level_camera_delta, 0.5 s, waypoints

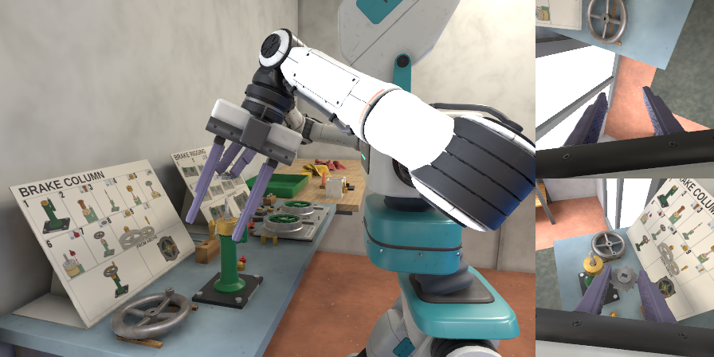R -98 138 882, -51 67 -54, -72 1 69, 45. L -77 159 517, -40 91 -12, 91 41 7, 60. Camera 1219, 0 18 98, 100 1 0

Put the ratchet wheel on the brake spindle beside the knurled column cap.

R496509381499479501490 L500500500500500500500
